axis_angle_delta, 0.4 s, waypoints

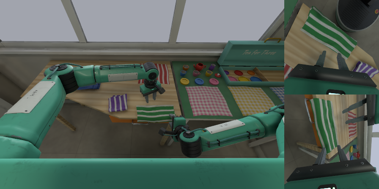R 402 -161 819, 77 8 -64, 64 1 77, 39. L 538 -54 821, -10 -7 -99, -42 91 -2, 38. Base. Head 0 52. Camera 130 -1 1395, 61 0 -79, 0 -100 0

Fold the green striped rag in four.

right position: -1.8 4.4 -4.6; rotation: -0.05 -0.99 -0.10 26.3
left position: -0.9 -2.4 -0.7; rotation: 0.07 -0.16 -0.98 18.5
base: 0.0 0.0 0.0
